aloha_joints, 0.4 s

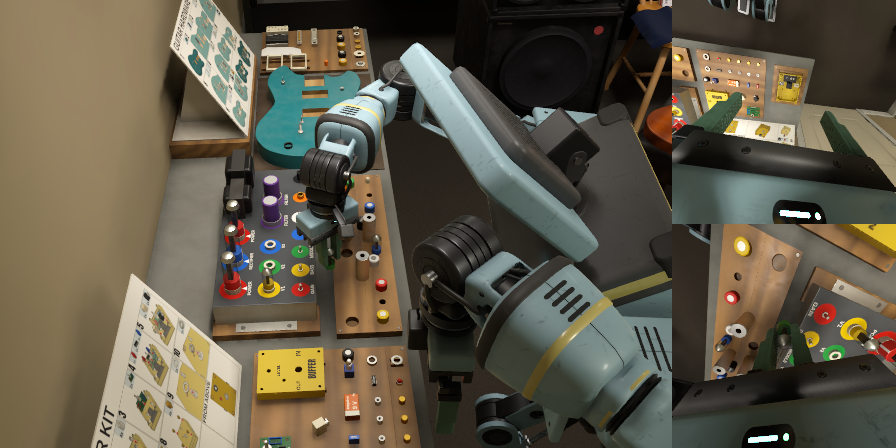R joints 129 40 -92 109 -83 91 -61, 482 -167 110, -1 0 -100, 77 64 -1, 19. L joints 33 129 38 118 143 -98 46, 315 296 360, 0 0 -100, 0 100 0, 110. Torso joints 343. Base. Camera 404 811 1081, 5 -74 -67, -100 -5 -2
[0.578, 2.255, 0.661, 2.064, 2.498, -1.711, 0.798, 1.00, 2.246, 0.701, -1.601, 1.909, -1.454, 1.590, -1.057, 0.18, 0.343, 0.000, 0.000, 0.000]

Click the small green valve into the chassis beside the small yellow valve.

[0.582, 2.257, 0.664, 2.058, 2.501, -1.716, 0.797, 1.00, 2.261, 0.586, -1.613, 1.520, -1.456, 1.614, -1.330, 0.09, 0.341, 0.000, 0.000, 0.000]
